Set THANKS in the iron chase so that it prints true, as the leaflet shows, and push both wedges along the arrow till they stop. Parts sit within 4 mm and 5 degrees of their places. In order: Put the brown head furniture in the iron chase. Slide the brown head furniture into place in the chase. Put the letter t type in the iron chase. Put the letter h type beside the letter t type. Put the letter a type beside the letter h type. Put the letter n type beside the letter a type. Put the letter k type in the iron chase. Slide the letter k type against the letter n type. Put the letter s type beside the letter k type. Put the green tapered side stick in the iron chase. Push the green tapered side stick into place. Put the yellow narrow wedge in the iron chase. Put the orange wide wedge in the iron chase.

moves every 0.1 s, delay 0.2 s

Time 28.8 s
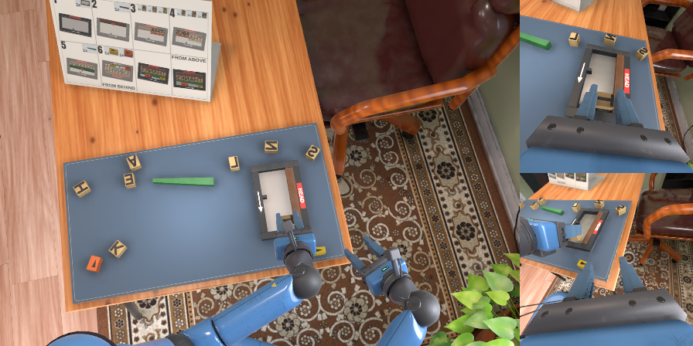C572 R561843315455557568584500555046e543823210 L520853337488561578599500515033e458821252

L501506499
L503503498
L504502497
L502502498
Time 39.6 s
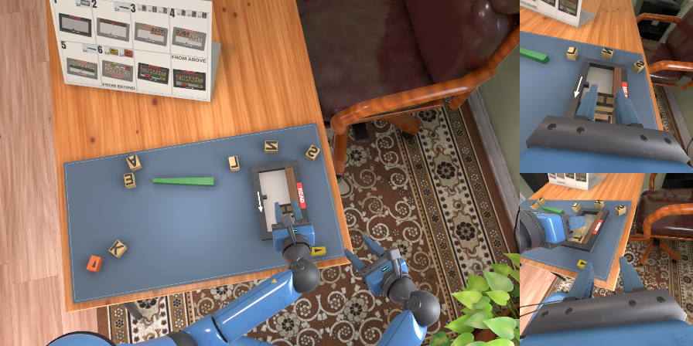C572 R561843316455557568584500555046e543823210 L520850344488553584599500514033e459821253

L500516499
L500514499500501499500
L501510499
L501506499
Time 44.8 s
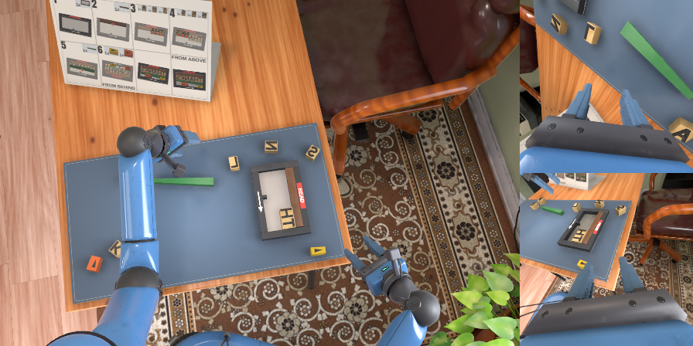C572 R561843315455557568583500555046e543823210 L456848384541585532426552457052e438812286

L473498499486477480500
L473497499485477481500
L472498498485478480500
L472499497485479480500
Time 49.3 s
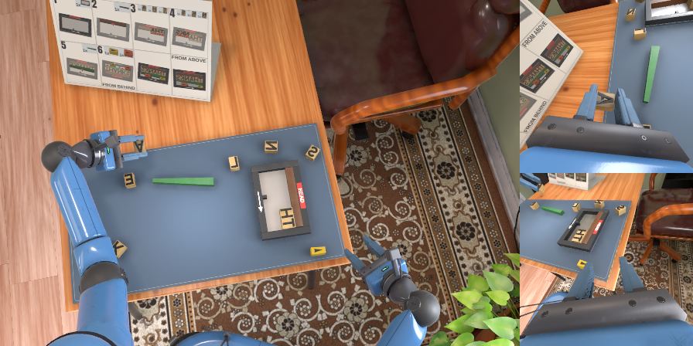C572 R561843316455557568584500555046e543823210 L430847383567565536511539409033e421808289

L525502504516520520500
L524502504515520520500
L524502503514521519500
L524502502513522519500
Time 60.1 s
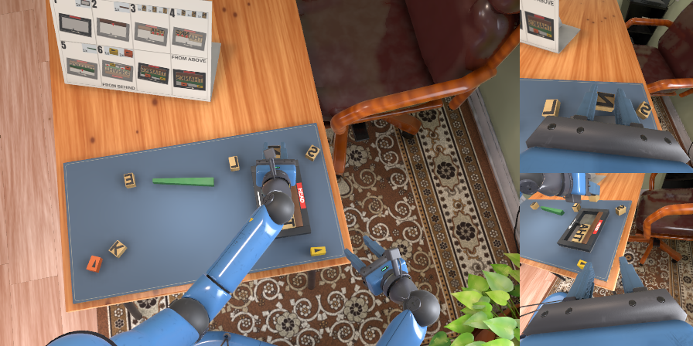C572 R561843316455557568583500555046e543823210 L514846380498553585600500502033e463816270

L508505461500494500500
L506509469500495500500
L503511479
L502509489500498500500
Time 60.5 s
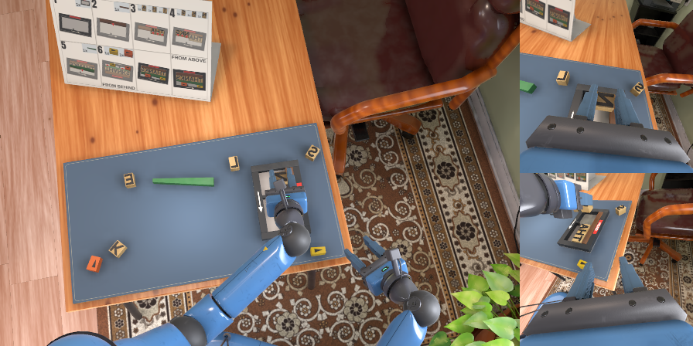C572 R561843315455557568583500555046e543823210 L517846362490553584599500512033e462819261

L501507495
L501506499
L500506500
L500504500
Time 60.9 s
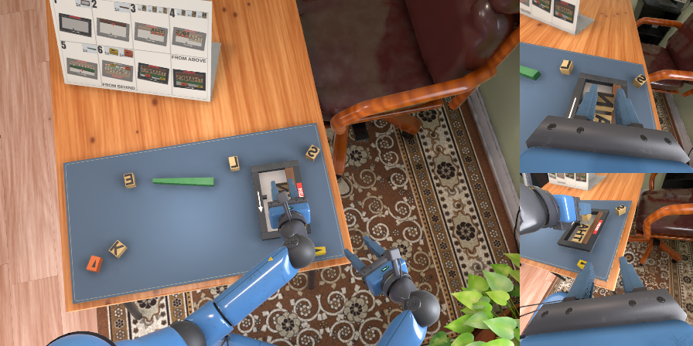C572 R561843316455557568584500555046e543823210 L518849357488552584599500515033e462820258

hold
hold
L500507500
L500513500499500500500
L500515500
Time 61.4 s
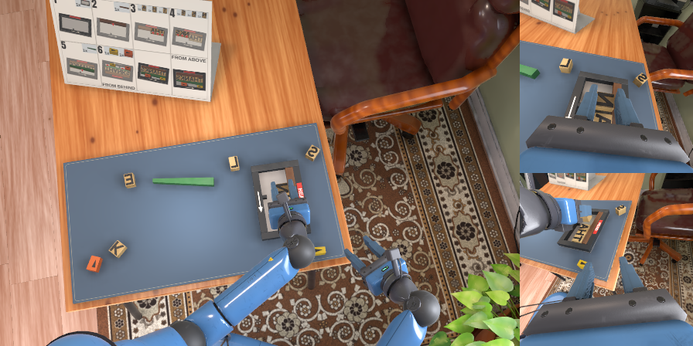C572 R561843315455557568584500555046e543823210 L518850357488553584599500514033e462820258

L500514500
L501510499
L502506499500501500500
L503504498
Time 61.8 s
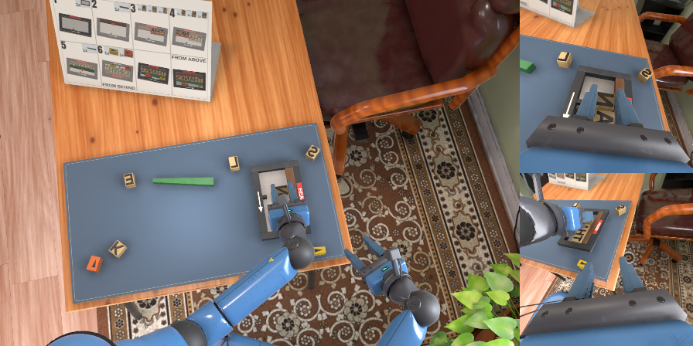C572 R561843316455557568584500555046e543823210 L518855357488553584599500515033e462819259

L503502497
L502501498
L500502499
hold
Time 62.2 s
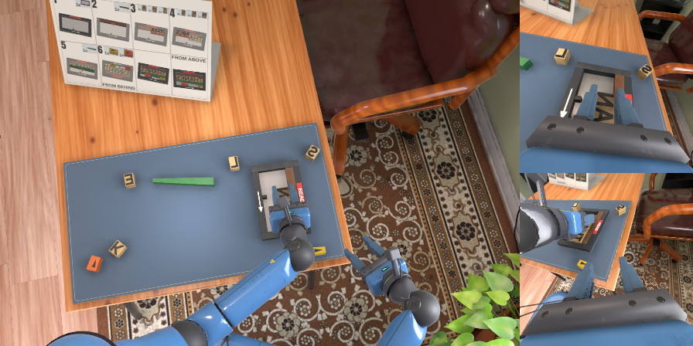C572 R561843316455557568583500555046e543823210 L518857357488553584599500514033e462819259

hold
L500501500500500500510
L500501500500500500509
hold
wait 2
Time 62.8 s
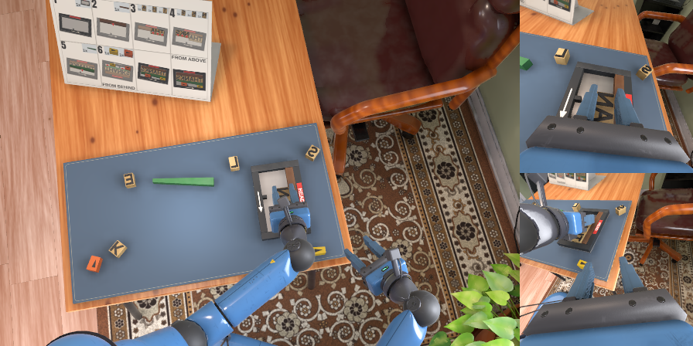C572 R561843316455557568584500555046e543823210 L518857357488553584599500514033e462819259

hold
hold
L500499500
L500496500
L500490499
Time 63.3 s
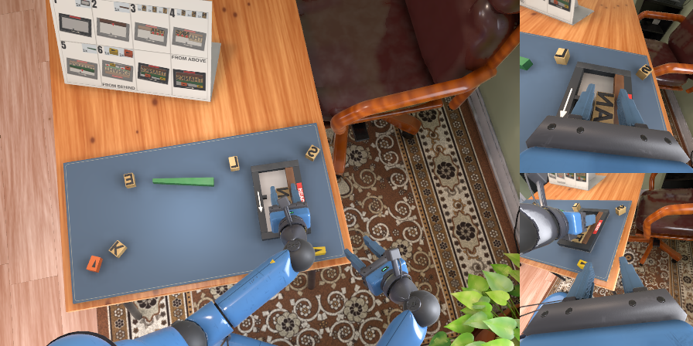C572 R561843315455557568584500555046e543823210 L518857356488553584599500514042e462819259

L500484499499500500500
L500481500497500500500
L500483500496500500500
L501488500497500500500
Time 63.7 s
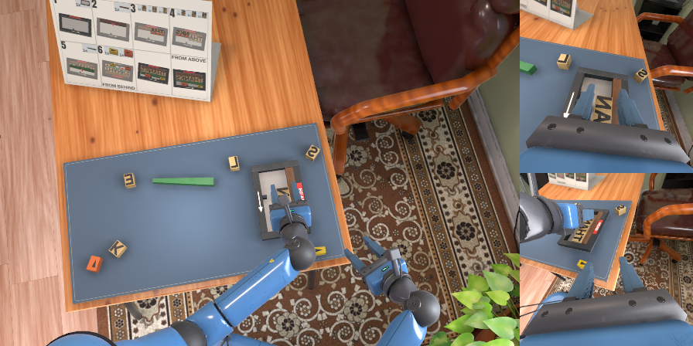C572 R561843315455557568583500555046e543823210 L518851356488554583599500514042e462820258

L500493500
L500497500
hold
hold
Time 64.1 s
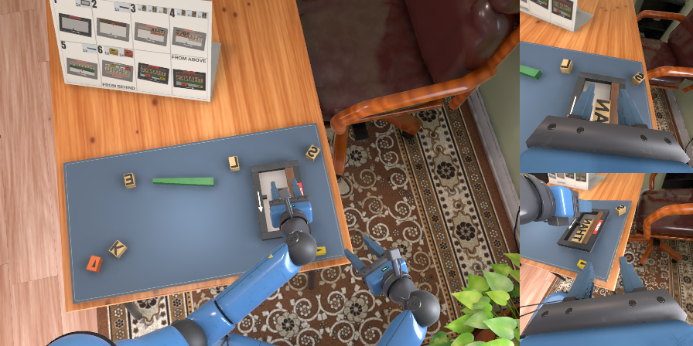C572 R561843316455557568584500555046e543823210 L518846356489557581599501514042e462819259

hold
B500501504
B500504515
B501508529
B501512542
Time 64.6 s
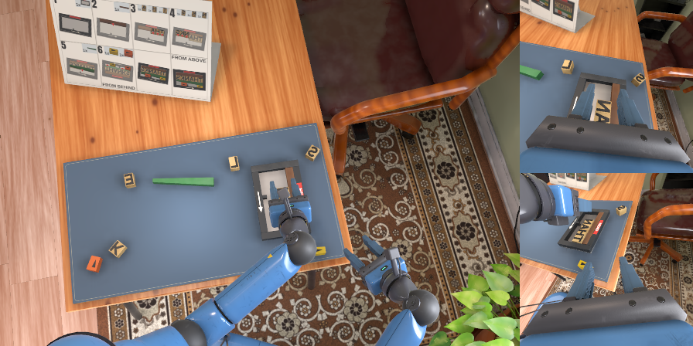C572 R561843316454557568583500555046e543823211 L518846356488557581599501514042e462819259

L498502501499500499500 B501515554
B501517563
B501519569
B500519571
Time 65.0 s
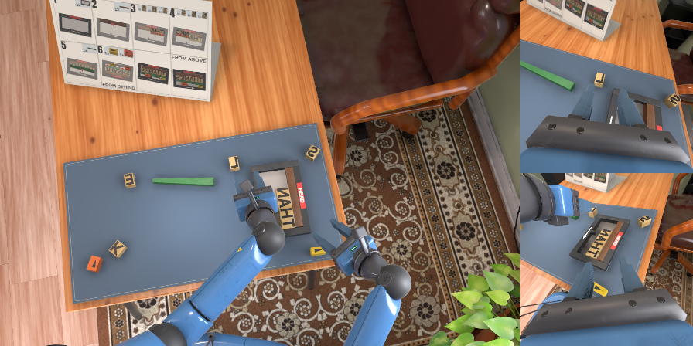C572 R539843327445557561574500567046e538823219 L490846361477558578596500529042e452819257

B500519570
B501518566
B501516560
B500513550
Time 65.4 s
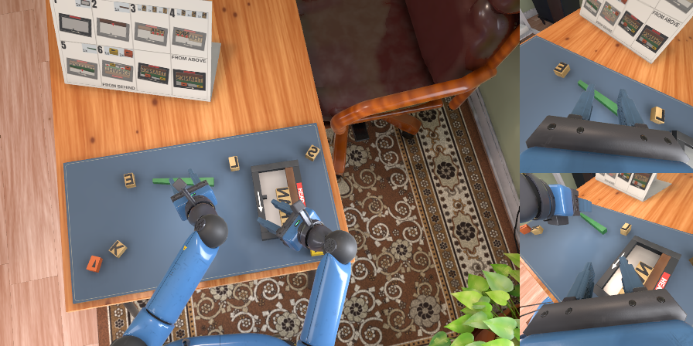C572 R504843338433557547558500581046e526823232 L449846360460558571588500548042e434819251

B500510538
B501507525
hold
hold
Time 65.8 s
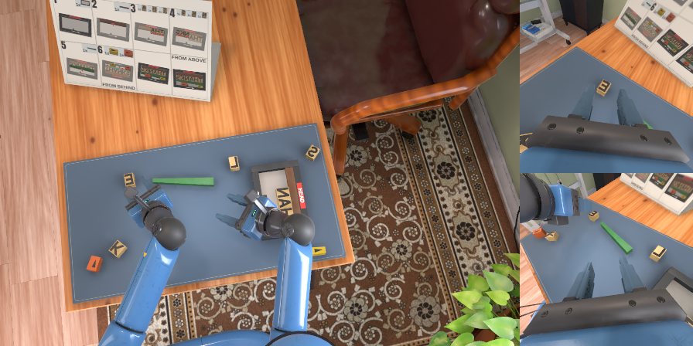C572 R480843340427558538546500589046e516823239 L423846355451558565580500560042e422819244

hold
hold
hold
hold
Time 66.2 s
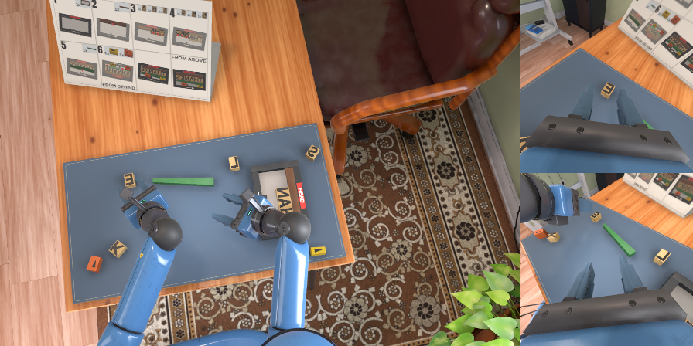C572 R479843341427557537546500589046e515823240 L422846355450558565579500561042e421819243

R492500497500495500500 L495497495500498500500
R483499494500490500500 L490493488500496500512
R472499490500484499500 L482493479499492500500
R463499487500478499500 L474493470499488499500
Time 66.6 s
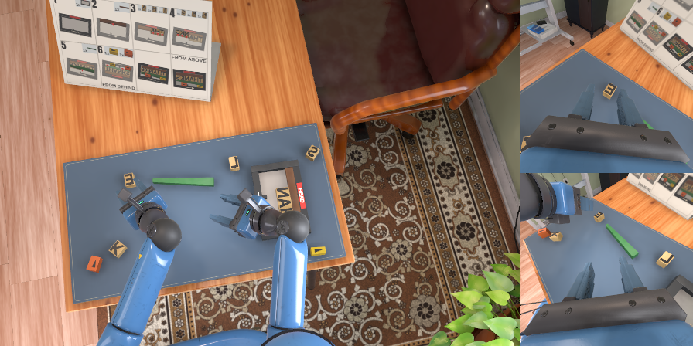C572 R476843340425557533541500591046e515823241 L420845353449558564578500562042e421819243

R456501484500473499500 L468494463500485499500
R452502482500470499500 L465496459499484500500
R450502482500470499500 L464497458499482500500
R451503482500471499500 L465498459499482499500
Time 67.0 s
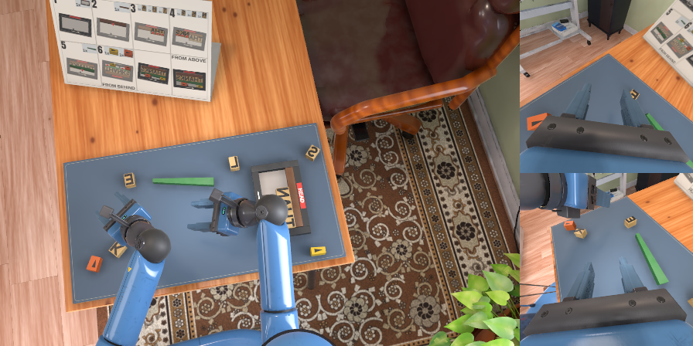C572 R462843335420558510513500599046e515823250 L411842342441559555568499574054e417821236

R453504482500471499500 L466500459499482499500
R453505483500471499500 L467501460500481500500
R453506484500472499500 L468501461500481500500
R454508484501473499500 L470502463499482499500
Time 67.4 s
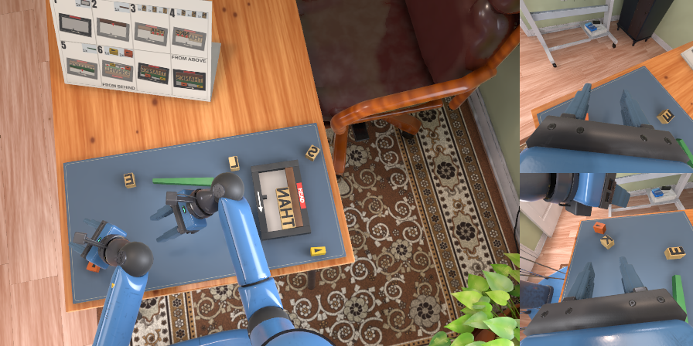C572 R438844326426560470463500593046e508820266 L393840321428560535543500590054e413823227

R458509485501475499500 L473503466499482499500
R463510487501479500500 L476504469499483500500
R473510491501485500500 L481504475500487500500
R483508495501490500500 L487504482500491500500
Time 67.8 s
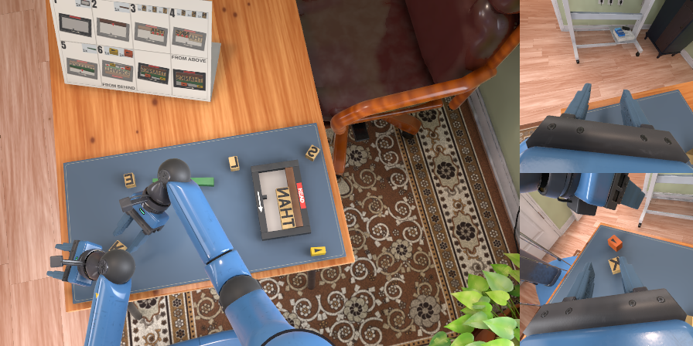C572 R420847320442561446432500574046e494812281 L382841308423561517521500598054e411823221

R491507498500495500500 L493503489500494500500
R496506499 L496503495500497500500
R499505500 L498504498
R500505501501500500500 L500505499
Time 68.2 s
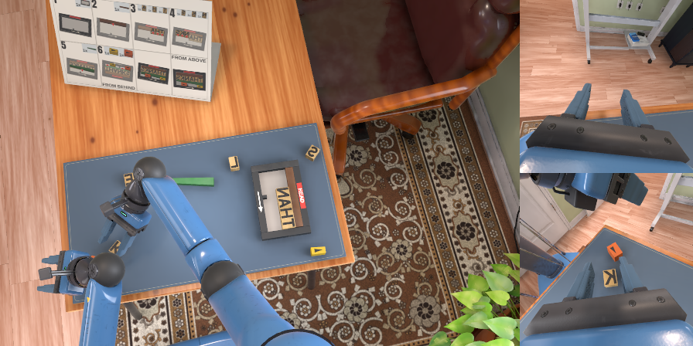C572 R411851317452561437421500561046e484805288 L375842299421562505505499600054e411823219

L500504500
R500502500
hold
hold
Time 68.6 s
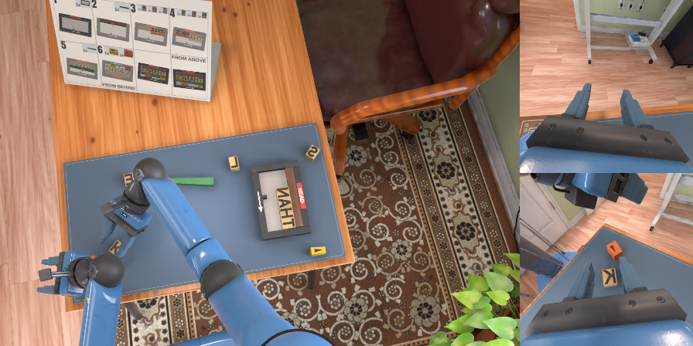C572 R411852317452562438421500561046e484805288 L375843299421562504505500600054e411823218

R500507500
R500513500499499499500
R499515501
R499515501500500500500
R500511500
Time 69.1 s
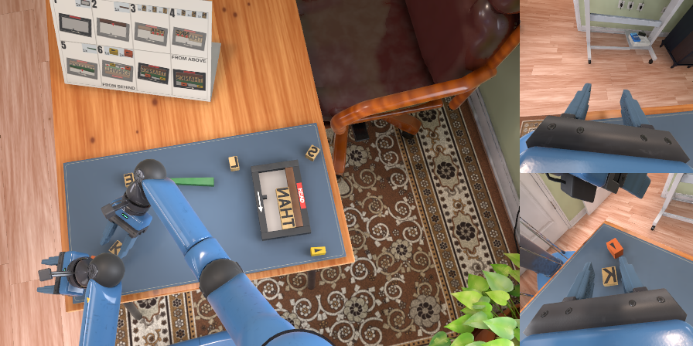C572 R411855317453561437420501560046e484804289 L375843299421562504505500600054e411823219

R500506500
R500503501
hold
hold
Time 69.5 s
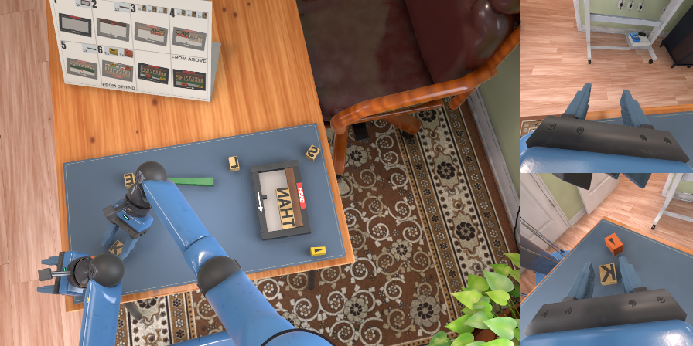C572 R411859317452561437420500560046e483803290 L375843299421562504505500600054e411823219

R500502500500500500477
hold
R500501500
hold
hold
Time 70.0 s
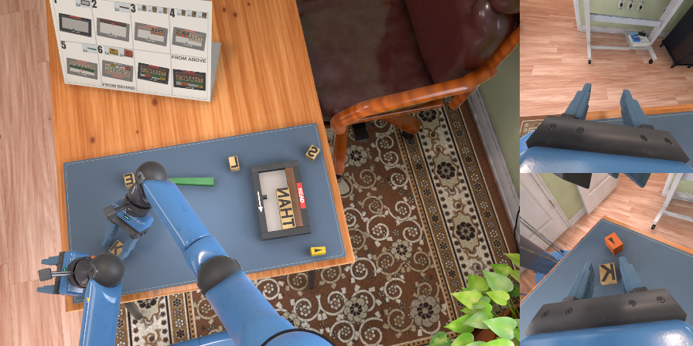C572 R411859317452561437420500560046e483803290 L375843299421562504505500600054e411823219

hold
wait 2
R500497500
R499491501
R498483504504499502500
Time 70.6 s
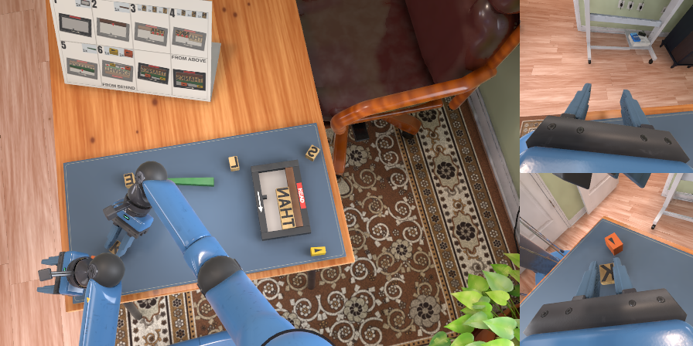C572 R411859317452561437420500560027e483803290 L375843299421562504505500600054e411823219

R499478509508498504500
R504481519517494506500
R509488528525489508500
R514495532528486506500
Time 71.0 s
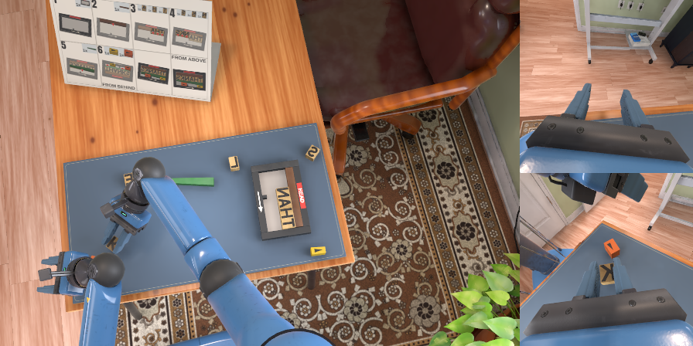C572 R411852319452564441420494559027e484805288 L375843299421562504505500600054e411823219

R519500534529484503500
R524502535529483500500
R528503534528482498500
R532504534526480495500
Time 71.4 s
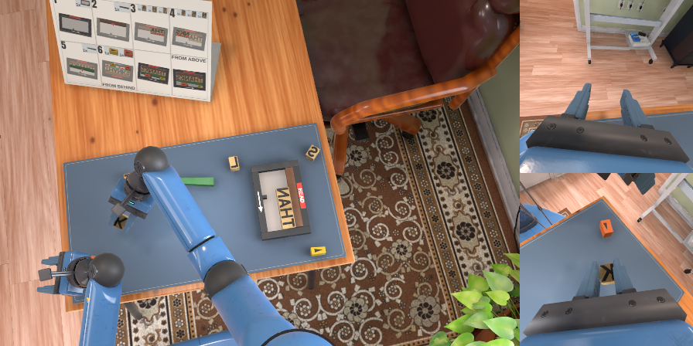C572 R417848332455580461412467534027e486806288 L375843299421562504505500600054e411823219

R535504534525479492500
R538503534523478490500
R542502533521477487500
R545501530518477485500
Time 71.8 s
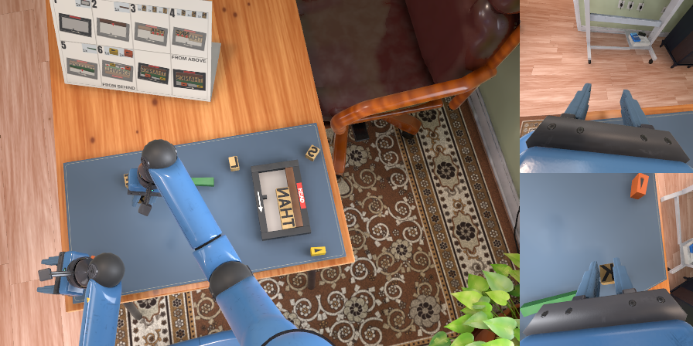C572 R431849347469594485406468492027e489807288 L375843299421562504505500600054e411823219

R547501528516476483500
R549500525514476480500
R551499523511476478500
R553497519507477477500
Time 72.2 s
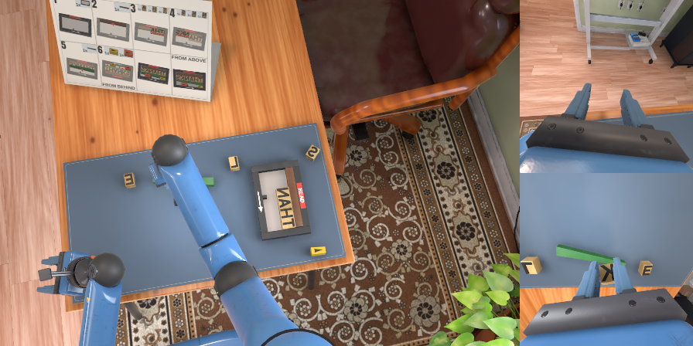C572 R451849361492600506412495453027e492808288 L375843299421562504505500600054e411823219

R553496516504477476500
R552496512500478475500
R553496508497479474500
R552495504494480474500
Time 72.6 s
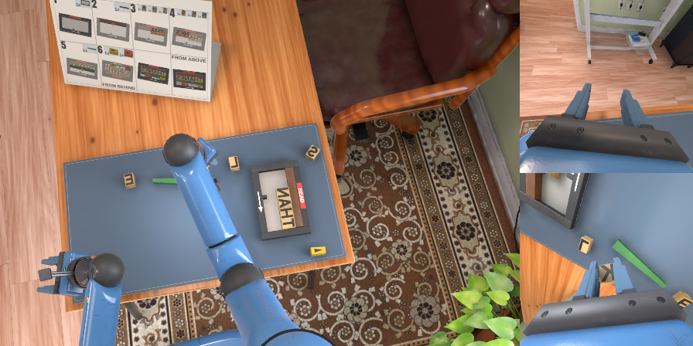C572 R474847370520596519439528426027e494809287 L375843299421562504505500600054e411823219

R550495501491481473500
R547497498488482474500
R545499495485484475500
R541502492483486476500
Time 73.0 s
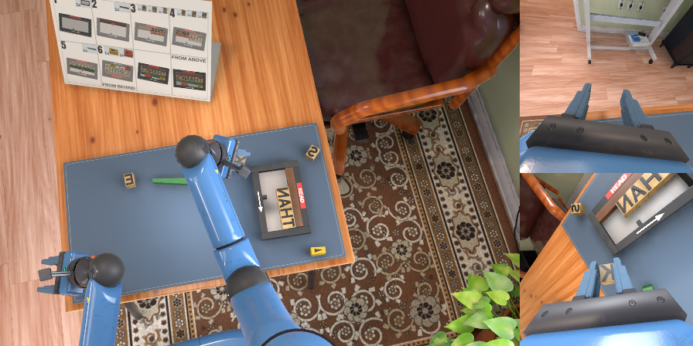C572 R496844372549584522478537410027e497810286 L375843299421562504505500600054e411823219

R535506490482488479500
R525510489484492484500
R516513490488495489500
R508511493492498494500
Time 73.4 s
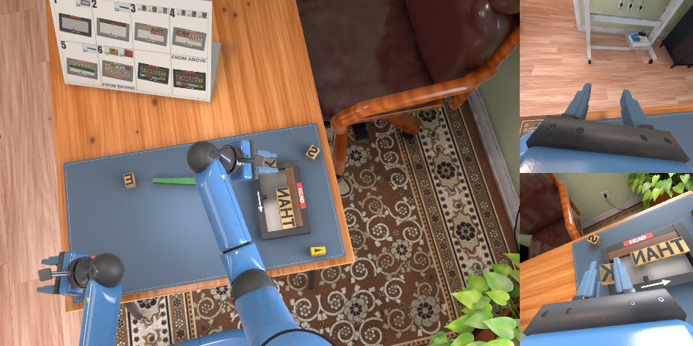C572 R513844369569570518506519402027e500812284 L375843299421562504505500600054e411823219

R503508496496499498500
R500506498
R500506499500500500500
hold
